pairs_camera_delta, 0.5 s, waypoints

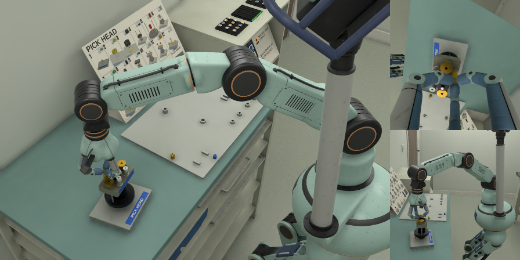R -241 113 1127, -2 71 70, -76 -47 45, 7, tips 0 -12 132, 10 6 132, -10 5 132. Base. Camera 1041, 1 -71 -70

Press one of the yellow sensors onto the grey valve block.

position x=+0 y=-2 z=-2 grip=+8 thumb thumb_x=+0 thumb_y=-4 thumb_z=+0 index index_x=+2 index_y=+1 index_z=+0 middle middle_x=-4 middle_y=+3 middle_z=+0 | base forward=+0 left=+0 turn_left=+0.0
